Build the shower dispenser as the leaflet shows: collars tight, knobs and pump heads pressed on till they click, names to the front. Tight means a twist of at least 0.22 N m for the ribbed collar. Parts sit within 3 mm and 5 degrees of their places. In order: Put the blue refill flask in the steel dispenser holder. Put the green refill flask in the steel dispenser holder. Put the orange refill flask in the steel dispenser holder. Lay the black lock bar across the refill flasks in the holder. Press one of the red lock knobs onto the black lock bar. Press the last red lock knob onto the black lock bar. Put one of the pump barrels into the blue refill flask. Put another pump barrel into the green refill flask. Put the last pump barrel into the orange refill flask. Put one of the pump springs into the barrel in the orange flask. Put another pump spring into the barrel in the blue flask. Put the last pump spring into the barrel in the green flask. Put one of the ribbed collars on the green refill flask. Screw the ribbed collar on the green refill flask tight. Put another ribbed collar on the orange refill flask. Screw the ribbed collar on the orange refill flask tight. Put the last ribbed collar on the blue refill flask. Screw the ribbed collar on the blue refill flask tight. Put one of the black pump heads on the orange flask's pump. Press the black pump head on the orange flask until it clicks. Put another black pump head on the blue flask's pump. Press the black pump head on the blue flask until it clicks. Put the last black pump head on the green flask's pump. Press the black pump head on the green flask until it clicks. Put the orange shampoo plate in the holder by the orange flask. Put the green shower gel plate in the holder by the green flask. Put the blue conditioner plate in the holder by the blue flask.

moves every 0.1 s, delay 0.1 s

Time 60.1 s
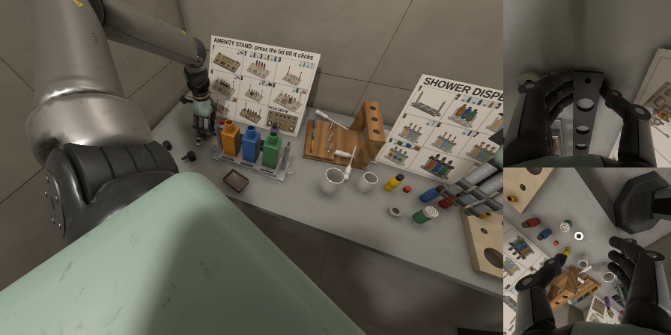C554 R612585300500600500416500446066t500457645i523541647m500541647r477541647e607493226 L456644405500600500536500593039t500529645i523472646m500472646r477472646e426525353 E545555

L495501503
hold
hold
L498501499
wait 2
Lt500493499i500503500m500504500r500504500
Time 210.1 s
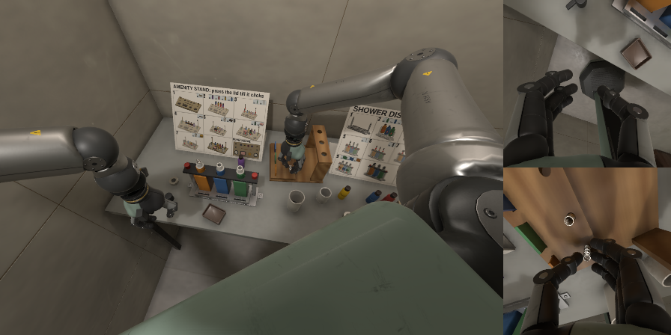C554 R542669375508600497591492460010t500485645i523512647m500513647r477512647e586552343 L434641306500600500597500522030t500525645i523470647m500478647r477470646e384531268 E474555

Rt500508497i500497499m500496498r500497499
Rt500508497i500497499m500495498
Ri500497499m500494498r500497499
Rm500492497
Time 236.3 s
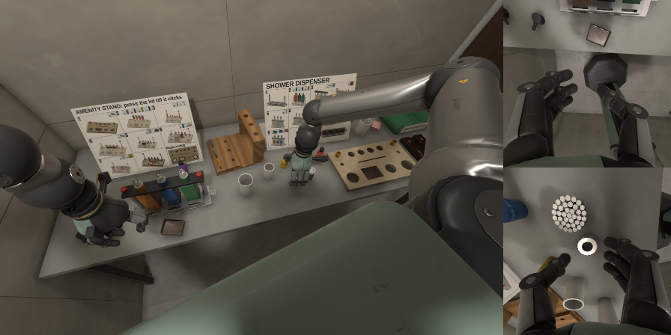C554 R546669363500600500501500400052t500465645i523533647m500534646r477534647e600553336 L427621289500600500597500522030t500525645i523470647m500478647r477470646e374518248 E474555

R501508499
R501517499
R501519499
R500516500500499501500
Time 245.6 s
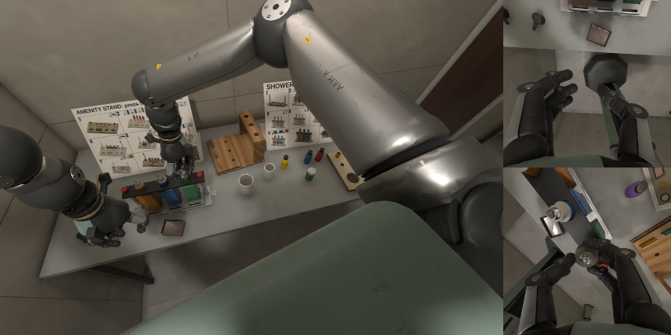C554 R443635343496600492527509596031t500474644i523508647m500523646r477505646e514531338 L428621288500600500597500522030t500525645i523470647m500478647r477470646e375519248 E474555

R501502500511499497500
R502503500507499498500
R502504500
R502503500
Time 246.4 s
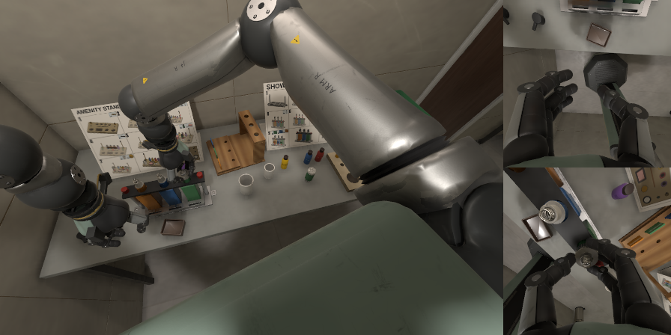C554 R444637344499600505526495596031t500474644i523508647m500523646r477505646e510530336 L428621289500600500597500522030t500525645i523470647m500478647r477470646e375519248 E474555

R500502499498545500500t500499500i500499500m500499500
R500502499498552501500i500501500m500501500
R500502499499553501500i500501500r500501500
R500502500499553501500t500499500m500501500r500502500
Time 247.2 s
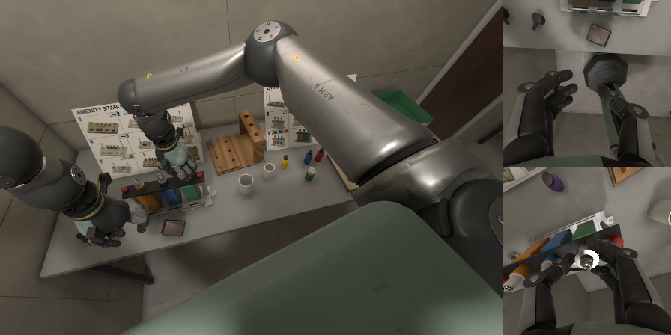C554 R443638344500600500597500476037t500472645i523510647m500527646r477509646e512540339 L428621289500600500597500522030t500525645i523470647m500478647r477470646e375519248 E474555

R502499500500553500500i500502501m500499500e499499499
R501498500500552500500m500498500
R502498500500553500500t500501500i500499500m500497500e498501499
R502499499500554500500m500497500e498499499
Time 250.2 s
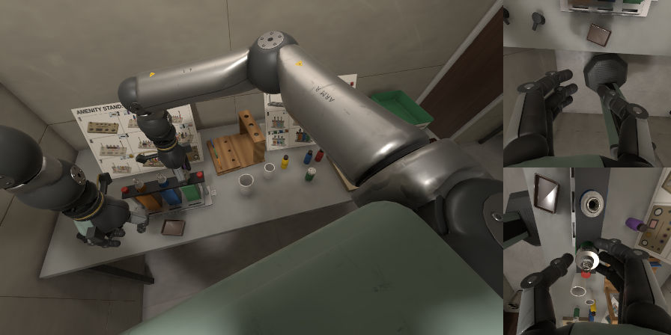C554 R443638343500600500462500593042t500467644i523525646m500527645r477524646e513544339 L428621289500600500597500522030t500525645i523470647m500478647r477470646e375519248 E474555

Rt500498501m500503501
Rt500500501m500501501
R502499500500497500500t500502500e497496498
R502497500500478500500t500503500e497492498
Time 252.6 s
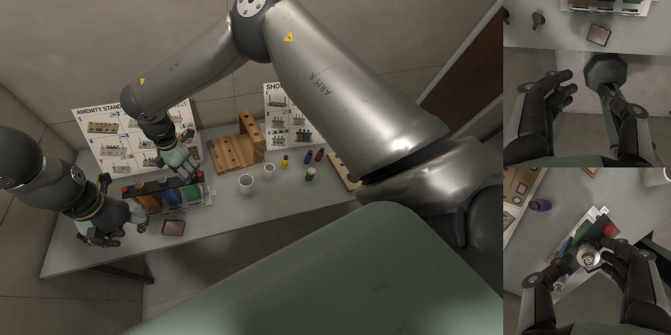C554 R443637344500600500596500473043t500469645i523529646m500530647r477529646e508526333 L428621289500600500597500522030t500525645i523470647m500478647r477470646e375519248 E474555

R501499499500445501500e498500499
R502499499500445500500e499502500
R502499498499446500500e499503500
R502499499499445500500e498501499
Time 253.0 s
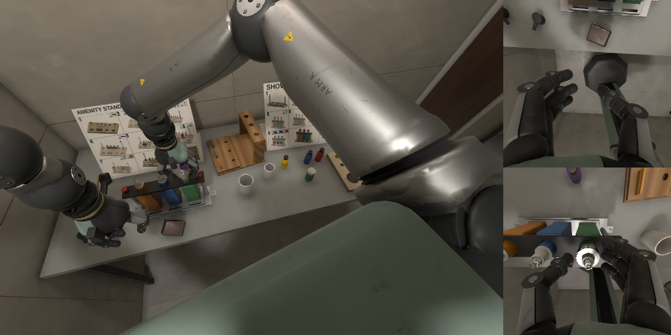C554 R443637343500600500585500552043t500469645i523529646m500530647r477529646e508526333 L428621289500600500597500522030t500525645i523470647m500478647r477470646e375519248 E474555

R502499499500445501500e498500499
R502499499500445501500
R502500499500445500500
R502501499500445500500
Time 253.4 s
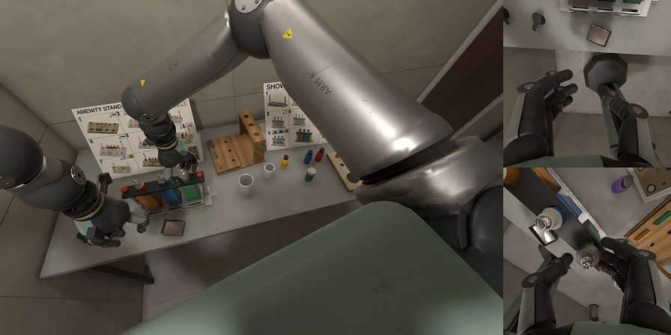C554 R443638343500600500519500598043t500469645i523529646m500530647r477529646e506523331 L428621288500600500597500522030t500525645i523470647m500478647r477470646e375519248 E474555

R502502499499449500500
R502501500499469500500
hold
R502499500500499501500
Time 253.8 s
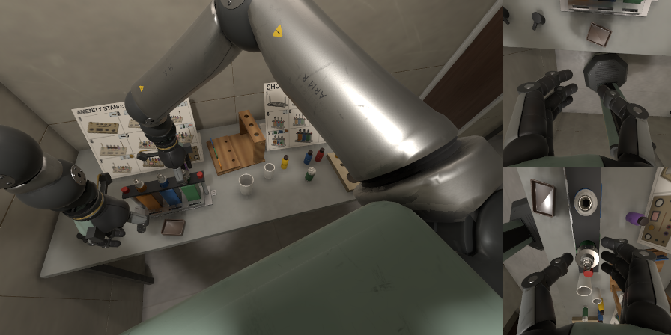C554 R443638344500600500470500596043t500469645i523529646m500530647r477529646e504520328 L428621289500600500597500522030t500525645i523470647m500478647r477470646e375519248 E474555

hold
hold
Rt500501500i500498500m500498500r500499500
Rt500505500i500495500m500495500r500495500
Rm500495500
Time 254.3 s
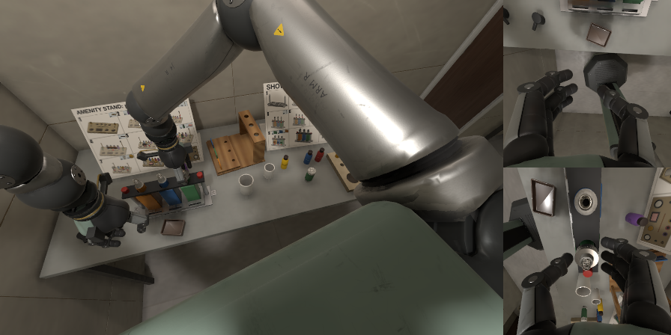C554 R443638344500600500471500596042t500469645i523528646m500529647r477529646e505520329 L428621289500600500597500522030t500525645i523470647m500478647r477470646e375519248 E474555

Rt500505500i500495500m500495500r500495500
Rt500505500m500496500r500496500
Rt500506498i500498499m500496499
Rt500513496i500495499m500493498r500495499
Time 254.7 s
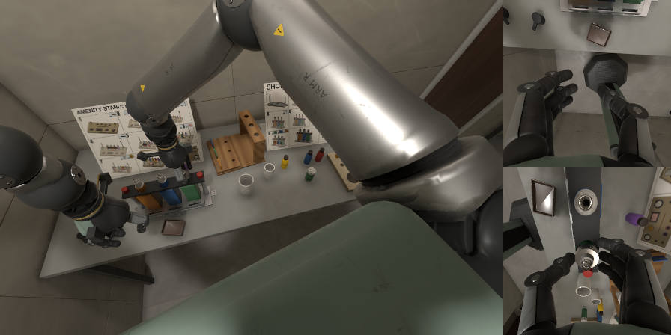C554 R443638344500600500471500596034t500473645i523523646m500525647r477524646e505520329 L428621289500600500597500522030t500525645i523470647m500478647r477470646e375519248 E474555

Rt500515495i500494498m500491497r500494498
Rt500512496i500496499r500496498
Rt500510497i500496499m500486497r500497499
R501499499500504500500t500507498i500498500m500488498r500499500
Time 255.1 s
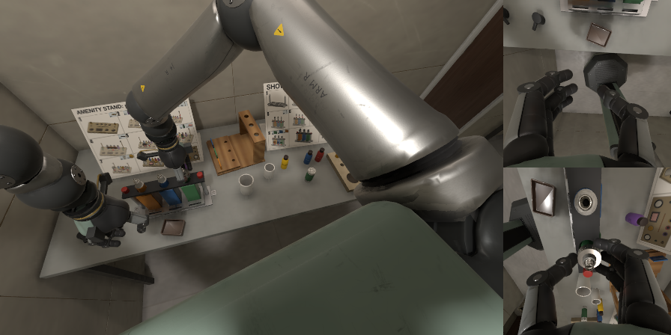C554 R443638343500600500471500596032t500478644i523518645m500527647r477518645e505520329 L428621289500600500597500522030t500525645i523470647m500478647r477470646e375519248 E474555

R501499499500523500500t500506499i500499501m500489498r500500501
R501499499500543500500t500504499i500501501m500490498r500501501
R501500500500552500500i500502501r500502501
R501500499500554499500t500503499i500502500m500492498
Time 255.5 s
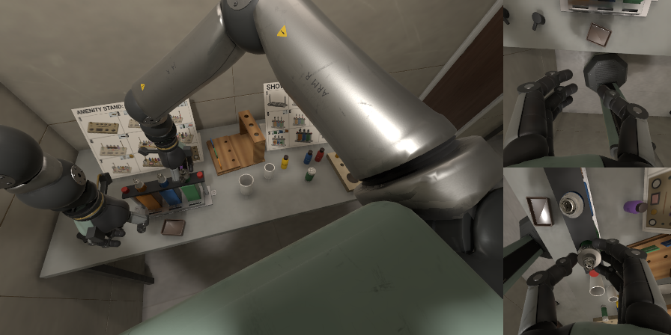C554 R443638343500600500514500599032t500477644i523517646m500527647r477518645e507524332 L428621289500600500597500522030t500525645i523470647m500478647r477470646e375519248 E474555

R501500499501555499500t500502499i500503500r500502500
R500500499501555500500t500501500m500493499
R501499500501555500500m500492498r500502500
R502499500500555500500t500504499i500499500m500491498r500500501
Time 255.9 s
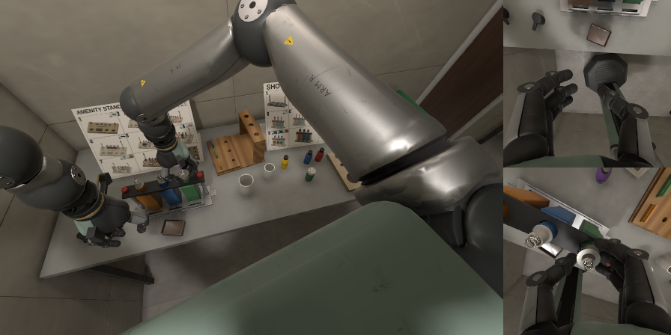C554 R443638344500600500583500556033t500476645i523520646m500526647r477520646e509531335 L428621289500600500597500522030t500525645i523470647m500478647r477470646e375519248 E474555

R501500500500554500500t500506498r500499500
R501500501501554500500
R501499500501555500500t500506499
R501499499500554500500t500505499
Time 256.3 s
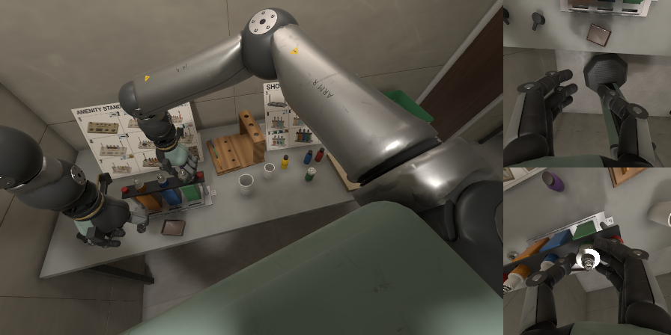C554 R443639344500600500597500477032t500476644i523519646m500525647r477520646e511538338 L428621289500600500597500522030t500525645i523470647m500478647r477470646e375519248 E474555

R501500499500554500500e500509501
R502500500501554500500m500493498e499504500
R502499500501555500500t500504499i500501500e498501499
R502500499500554500500r500501500e498503499
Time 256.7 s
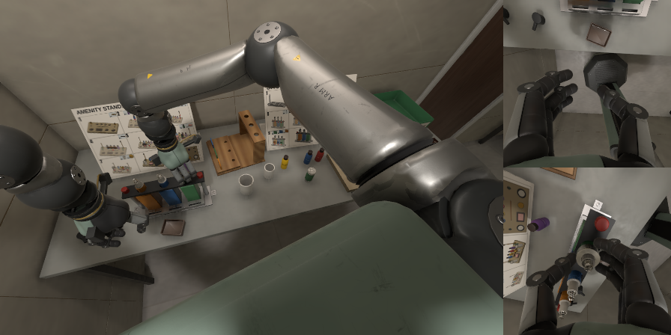C554 R443639344500600500549500413032t500476645i523519646m500526647r477519646e512541339 L428622289500600500597500522030t500525645i523470647m500478647r477470646e375519248 E474555

R502499499500554500500m500492498e497501498
R502499500500555500500e497498498
R502499499501555500500e498501499
R502500499501554500500t500505499e498502499
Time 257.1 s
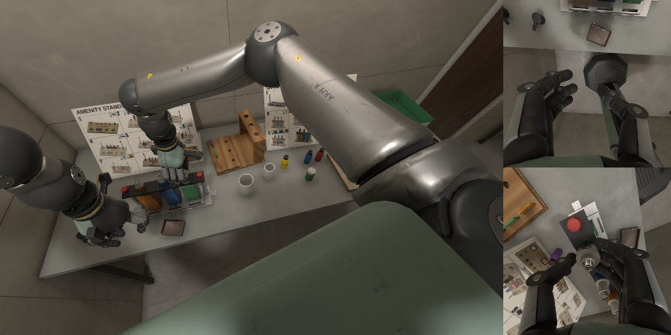C554 R443639344500600500479500402032t500476645i523520646m500525647r477520646e512540338 L428621289500600500597500522030t500525645i523470647m500478647r477470646e375519248 E474555

R502500499500555500500r500499500e500501500
R502499499500554500500i500499500e498502499
R502500499500555500500e498501499
R501500499501555500500e499503500
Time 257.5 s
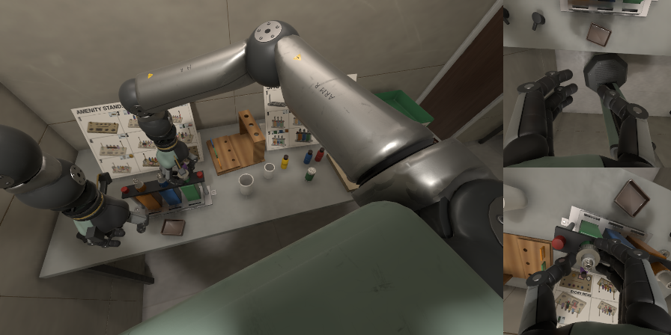C554 R443639344500600500410500457032t500475645i523519646m500525647r477520646e512540339 L428621289500600500597500522030t500525645i523470647m500478647r477470646e375519248 E474555

R501499499501555500500e498502499
R502500499500554500500e500500500
R501499498500555501500t500504499i500501500r500501500e500502500
R501499499501555500500e499503500
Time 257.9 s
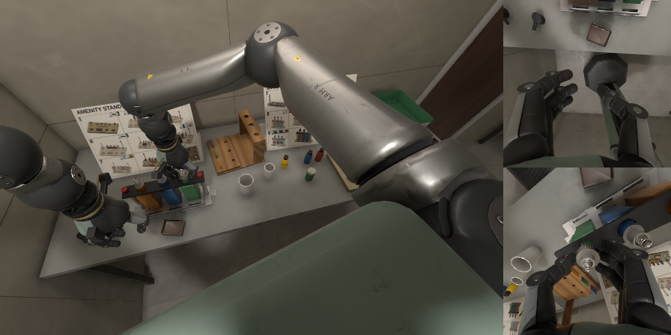C554 R443639344500600500404500528032t500475645i523519646m500525647r477519646e512540339 L428621289500600500597500522030t500525645i523470647m500478647r477470646e375519248 E474555

R501500499501554500500e499504500
R501500499500552500500
R501499499500532500500
R502499499500511500500
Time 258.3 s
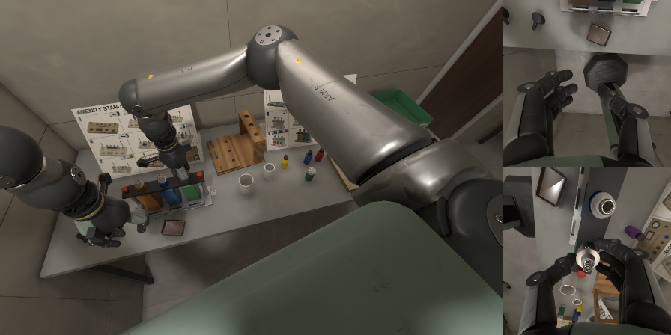C554 R443639343500600500460500591032t500475645i523520646m500525647r477520646e513543339 L428621289500600500597500522030t500525645i523470647m500478647r477470646e375519248 E474555

Rt500505499r500499500
Ri500499500
R501499500t500504499m500494499
Rt500501500i500499500m500498500r500501500
Rt500499500i500501500m500501500
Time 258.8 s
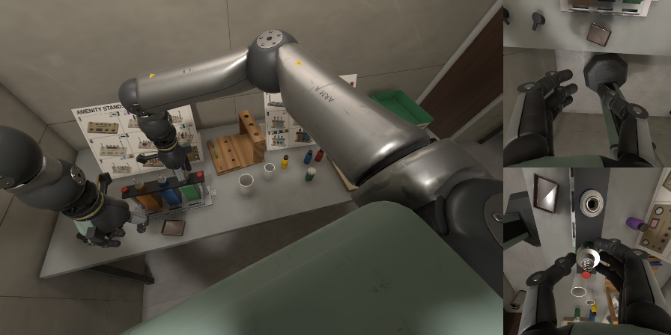C554 R443639343500600500463500593034t500475645i523519646m500526647r477520646e513544339 L428621289500600500597500522030t500525645i523470647m500478647r477470646e375519248 E474555

Ri500502500r500502500
Rt500499500m500501500r500502500
Rt500499500i500502500m500501500r500502500
Rt500497500i500504500m500503500r500504500
Rt500495500i500507501m500504500r500506501
Ri500507501m500503500r500506501
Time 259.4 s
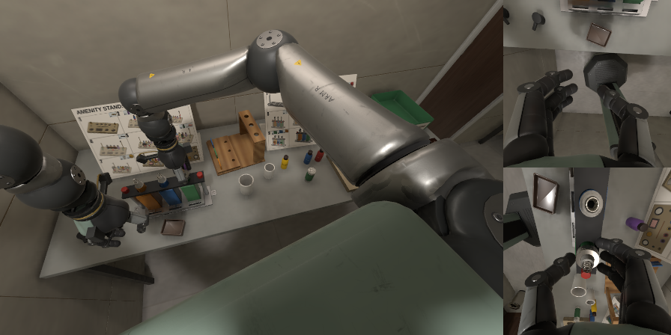C554 R443639343500600500463500593040t500472645i523524646m500529647r477525646e513544339 L428621289500600500597500522030t500525645i523470647m500478647r477470646e375519248 E474555

Rm500500499
Ri500503500r500503500
hold
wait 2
R502499499500496500500
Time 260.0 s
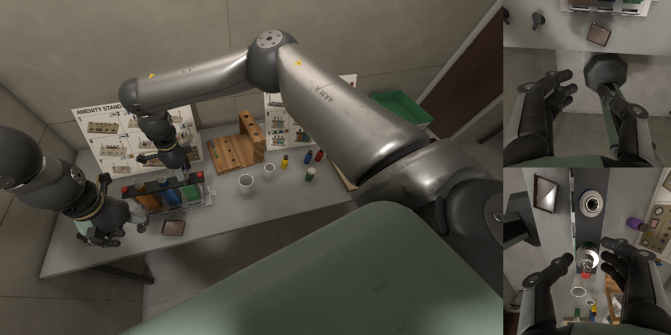C554 R443639343500600500463500593043t500469645i523529646m500529646r477529647e513544339 L428621289500600500597500522030t500525645i523470647m500478647r477470646e375519248 E474555

R502498499500477500500
R502496500500457501500e497485497
R502496500500447501500e496482496
R502498499500445500500e494486495
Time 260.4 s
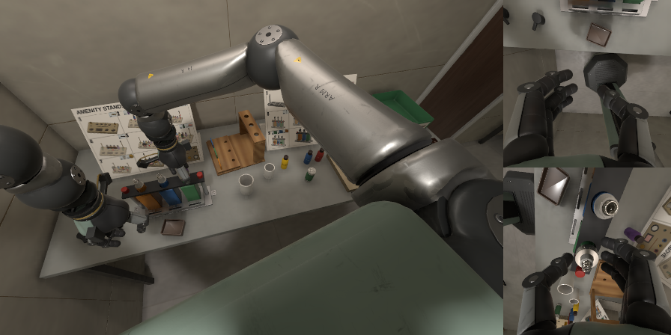C554 R443638344500600500427500569043t500469645i523529646m500529646r477530647e512538338 L428621288500600500597500522030t500525645i523470647m500478647r477470646e375519248 E474555

R502499500500445500500
R502500500499446500500e494486494
R502499500499446500500
R502499500500446500500
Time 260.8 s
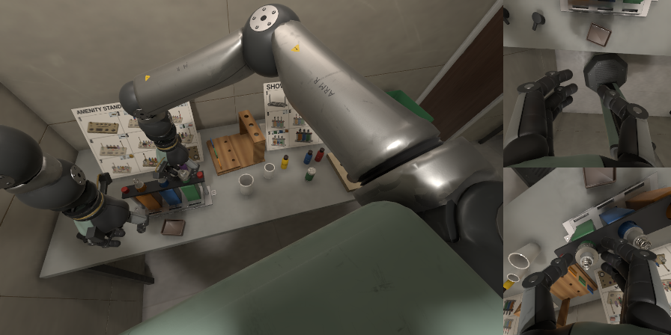C554 R443638344500600500400500492043t500469645i523529646m500529646r477530647e510532336 L428621288500600500597500522030t500525645i523470647m500478647r477470646e375519248 E474555

R501499500499446501500e492486492
R501499500499446500500e494491494
R501498500500445500500
R501499500500446501500e498500499
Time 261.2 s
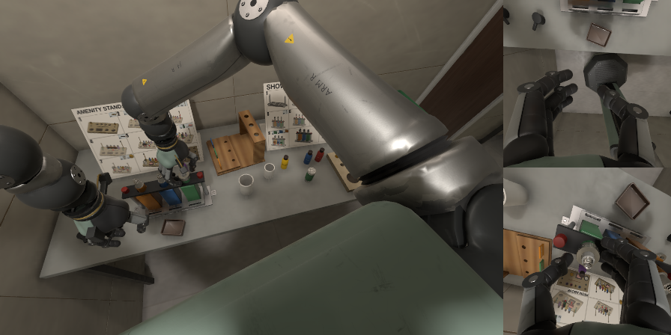C554 R443638344500600500438500422043t500469645i523529646m500529646r477530647e508527333 L428621289500600500597500522030t500525645i523470647m500478647r477470646e375519248 E474555

R501499500499445501500e500504501
R502500500499445500500e499503500
R501499500500445500500e497503499
R500499499500446501500e498501499
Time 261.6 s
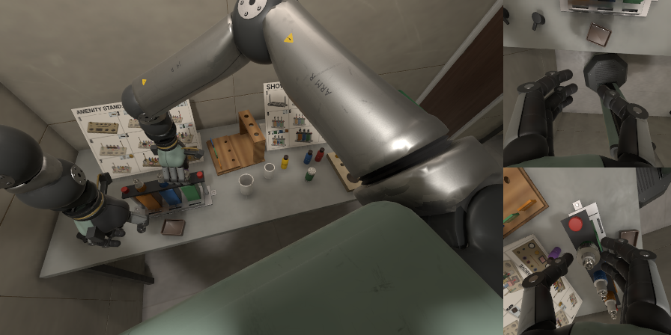C554 R443638344500600500516500401043t500469645i523529646m500529646r477530647e508527333 L428621289500600500597500522030t500525645i523470647m500478647r477470646e375519248 E474555

R501500498500446501500e497502499
R501499499500445500500e498501499
R501498499500446500500e498501499
R501499499499446500500e498501499
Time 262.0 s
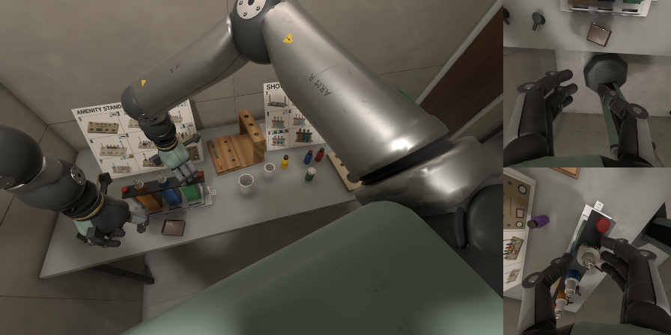C554 R443638344500600500583500445043t500469645i523529646m500529646r477530647e508527333 L428621289500600500597500522030t500525645i523470647m500478647r477470646e375519248 E474555

R501499499499445500500e499503500
R502499499500446501500e500503501
R502500498500446501500e499499499
R502499499500445500500e499500499
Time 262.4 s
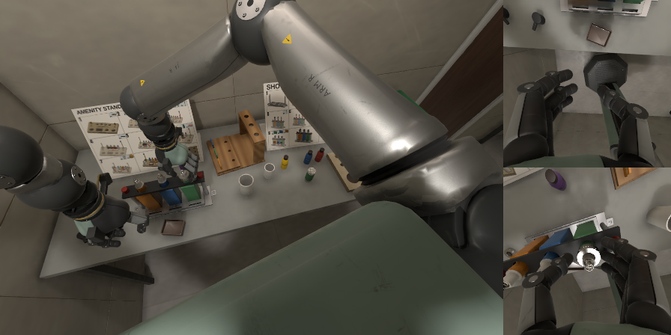C554 R443638344500600500597500523043t500469645i523529646m500529646r477530647e508527333 L428621289500600500597500522030t500525645i523470647m500478647r477470646e375519248 E474555

R502499499500445500500e499503500
R502499499499445500500e499502500
R502499499499445500500e498498498
R502499499499445501500
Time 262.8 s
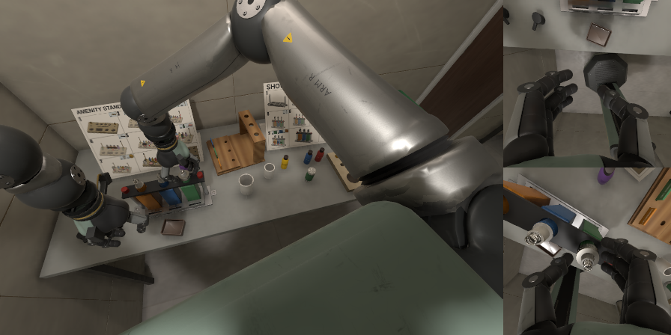C554 R443638343500600500549500587043t500469645i523529646m500529646r477530647e507526333 L428621289500600500597500522030t500525645i523470647m500478647r477470646e375519248 E474555

R502501499500445501500
R502502499500449500500
R502501499500469500500
hold
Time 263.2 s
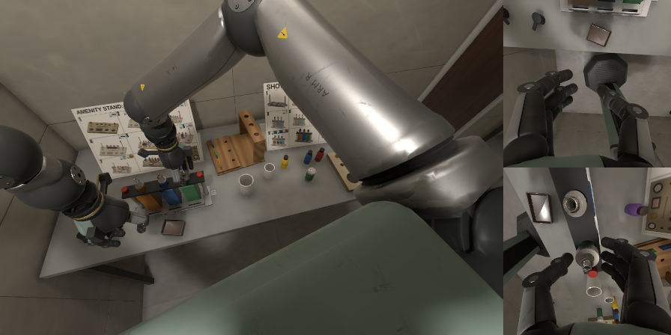C554 R443639343500600500474500597043t500469645i523529646m500529646r477530647e505522330 L428621289500600500597500522030t500525645i523470647m500478647r477470646e375519248 E474555

hold
hold
Rt500502500i500499500m500499500r500498500
R501499499500500500500t500505500i500495500m500496500r500495500
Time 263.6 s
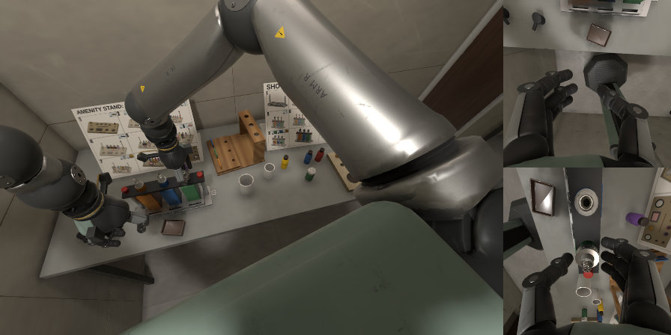C554 R443639343500600500471500596043t500469645i523529646m500529646r477530647e505521330 L428621289500600500597500522030t500525645i523470647m500478647r477470646e375519248 E474555

Rt500505500
Rt500505500i500495500m500496500r500495500
Rt500504500i500496500m500496500r500496500
Rt500504499i500499500m500499500r500499500
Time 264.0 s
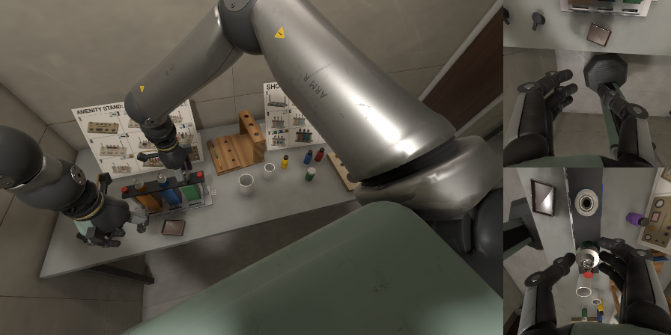C554 R443639343500600500471500596034t500474645i523524646m500526646r477524647e505522330 L428621289500600500597500522030t500525645i523470647m500478647r477470646e375519248 E474555

Rt500510497i500497499m500496499r500496499
Rt500515495i500494498m500493498r500494498
Rt500512496i500495498r500495498
Rt500509497i500496499m500489498r500496499
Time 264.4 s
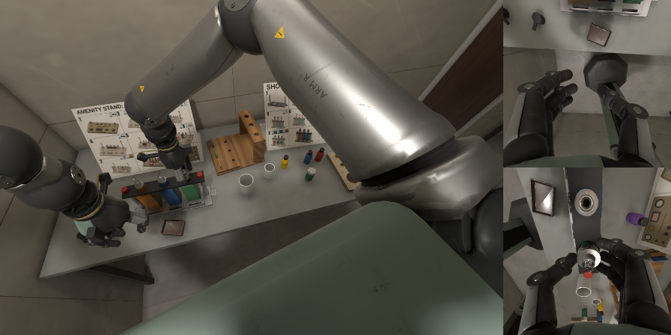C554 R443639343500600500471500596031t500479644i523520645m500527647r477519645e505522329 L428621289500600500597500522030t500525645i523470647m500478647r477470646e375519248 E474555

R502499500500504500500t500506498i500499500m500491498r500499500
R501499500500523500500t500504499i500500501m500491499r500500501
R501500500500543500500t500503499i500501501m500492499r500502501
R501500500500552500500t500502500i500502501
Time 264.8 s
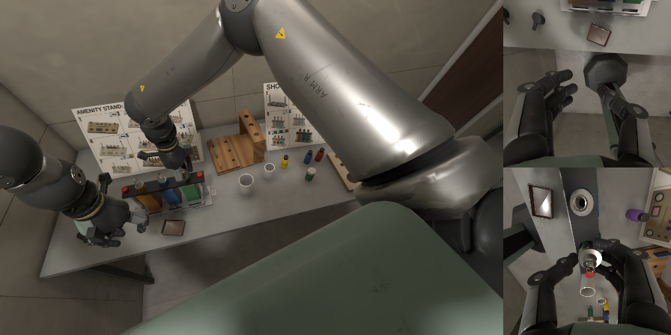C554 R443639344500600500494500600032t500479644i523518645m500528647r477518645e506524332 L428621289500600500597500522030t500525645i523470647m500478647r477470646e375519248 E474555

R501500500500554500500m500493499
R501500500500555500500t500502500i500502501m500494499r500502501
R501500499500555500500t500502499m500495499
R501500499501555500500t500501499i500502500
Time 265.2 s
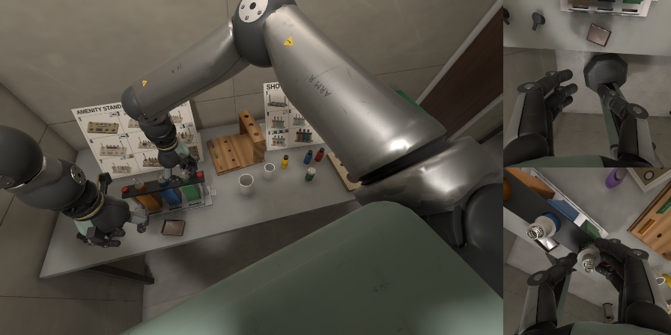C554 R443639344500600500570501572032t500477645i523520646m500527647r477520646e509531336 L428621289500600500597500522030t500525645i523470647m500478647r477470646e375519248 E474555

R501500500501554499500t500501500m500496499r500502500
R501500500500554500500
R501500500500554500500t500503500m500494499r500500499
R502500500500554500500t500505499i500499500
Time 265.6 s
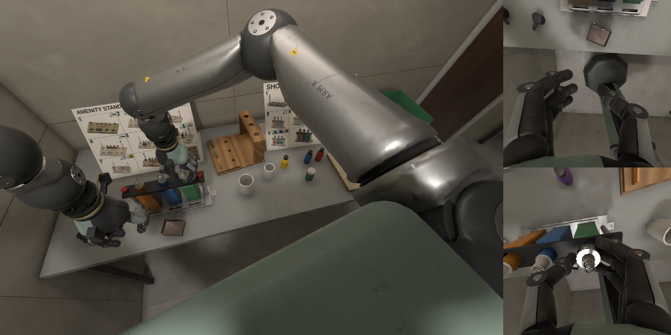C554 R443639344500600500600500498033t500476645i523521646m500526647r477521646e511539338 L428621289500600500597500522030t500525645i523470647m500478647r477470646e375519248 E474555

R502500500501555499500r500499500e501509502
R501500500501554499500e497505499
R501500500500555500500t500504499m500495499e498501499
R502500499500555500500t500503499e500500500
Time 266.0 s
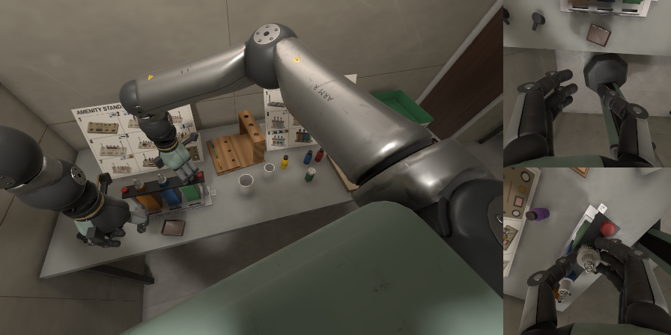C554 R443640344500600500566500425032t500477645i523520646m500526647r477520646e512541339 L427622289500600500597500522030t500525645i523470647m500478647r477470646e375519248 E474555

R502500500501555500500t500502499m500495499e497501498
R502500500501555500500i500501500r500501500e498502499
R502499499500555500500e500502500
R502500499500555500500m500494499e500502500
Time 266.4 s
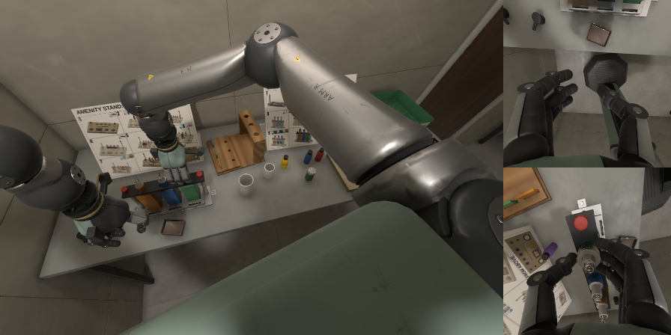C554 R443640344500600500489500401033t500476645i523521646m500526647r477521646e512541339 L427622289500600500597500522030t500525645i523470647m500478647r477470646e375519248 E474555

R502500499500554500500t500503499i500499500r500499500e497503498
R501499499500555500500t500504499m500493499e498500499
R502500499500555500500t500505499e498501499
R502500499501555500500e498501499
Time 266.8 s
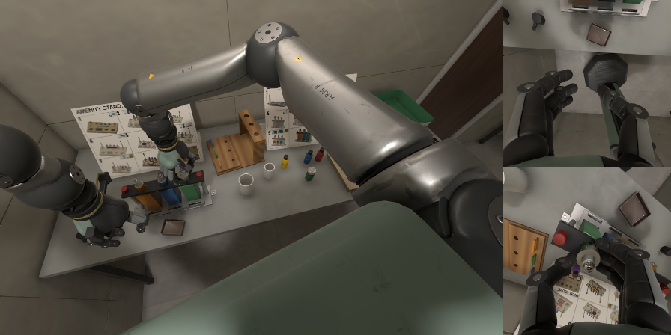C554 R443639344500600500420500441032t500476645i523520646m500526647r477520646e512541339 L428621289500600500597500522030t500525645i523470647m500478647r477470646e375518248 E474555

R502500499501555500500e498502499
R501500499500555500500t500504499m500495499e498502499
R501500499500554500500e498502499
R501500499500555500500t500503500i500501500e498501499
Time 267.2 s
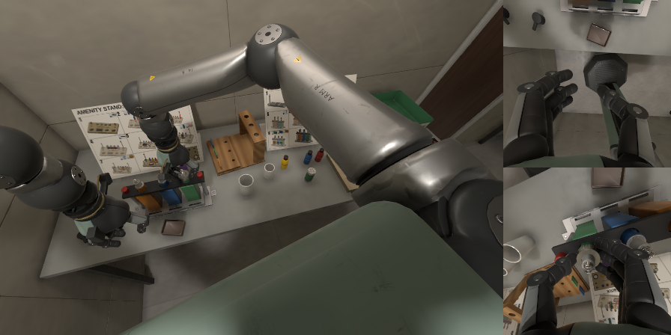C554 R443640344500600500402500518032t500476645i523520646m500526647r477520646e512541339 L427621289500600500597500522030t500525645i523470647m500478647r477470646e375519248 E474555

R501500499500555500500r500501500
R501500499500555500500e500512500
R501500499500551500500t500503499m500496499
R501499500501532500500
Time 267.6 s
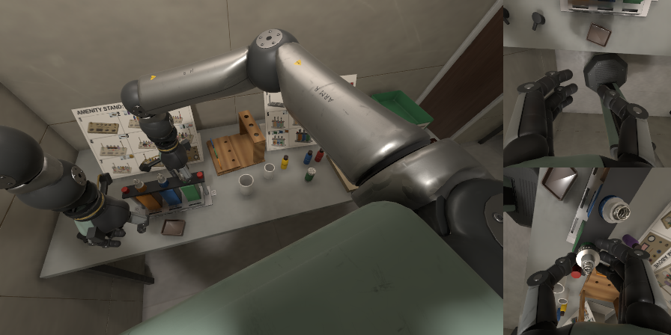C554 R443639344500600500447500585032t500476645i523521646m500525647r477521646e513544339 L428621289500600500597500522030t500525645i523470647m500478647r477470646e375519248 E474555

R502500500500511500500t500502499
R502500499500502500500
Rt500503499m500495499
Rt500505499r500499500
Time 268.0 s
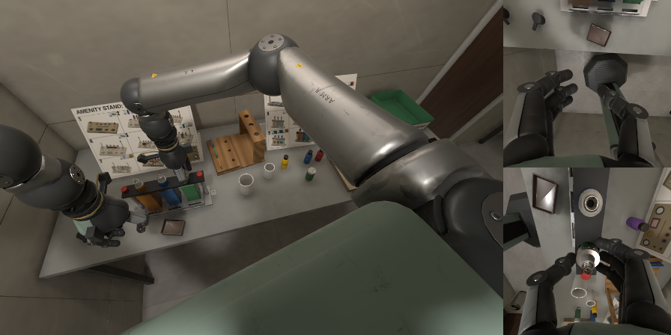C554 R443639344500600500464500593033t500475645i523521646m500525647r477521646e513545340 L428621289500600500597500522030t500525645i523470647m500478647r477470646e375518248 E474555

Rt500504499i500499500m500496499
Rt500501500i500499500m500499500r500499500
Rt500499500i500501500m500501500r500501500
Rr500502500
Rt500498500i500502500m500501500
Ri500502500m500501500r500502500
Rt500496500i500504500m500503500r500504500
Rt500495500i500506500m500504500r500507500
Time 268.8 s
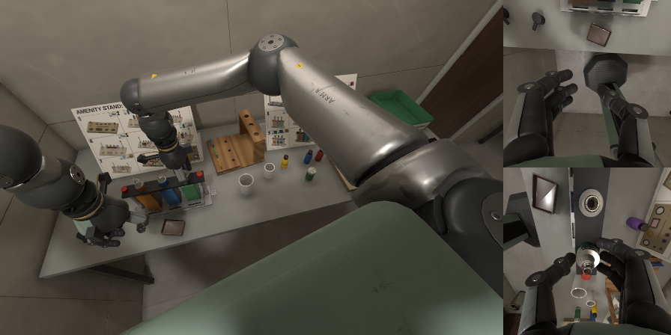C554 R443640344500600500464500593037t500473645i523523646m500528647r477523646e513545340 L428621289500600500597500522030t500525645i523470647m500478647r477470646e375518248 E474555

Ri500506501m500503500
Rm500501500
hold
Ri500501500m500499500
R501499500500496500500
